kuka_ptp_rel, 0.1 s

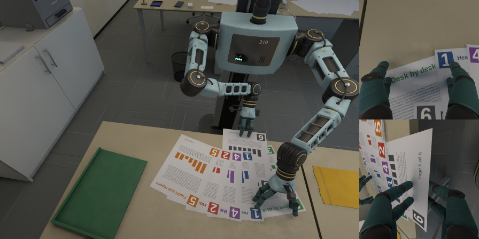R joints 76 5 -114 118 -148 94 121, 350 38 7, 62 2 -79, -79 -3 -62, 23, tips 19 -19 130, 19 20 130, -19 19 130, -19 -19 130. L joints 81 22 -102 61 -115 51 -36, 683 144 22, 51 0 -86, 1 -100 1, 112, tips 19 67 131, 19 -67 131, -19 -67 131, -19 67 131. Torso joints 609. Base. Camera 961 -151 790, -62 -14 -77, -20 98 -2

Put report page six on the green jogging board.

R: PTP_REL {A1 0.33, A2 0.16, A3 0.52, A4 0.34, A5 0.46, A6 0.26, A7 -0.27}
R: GRIP(19.8)
R: SET_thumb({thumb_x 0.0, thumb_y 4.8, thumb_z 0.8})
R: SET_index({index_x 0.0, index_y -4.6, index_z 0.7})
R: SET_middle({middle_x 0.0, middle_y -4.6, middle_z 0.8})
R: SET_ring({ring_x 0.0, ring_y 4.6, ring_z 0.8})
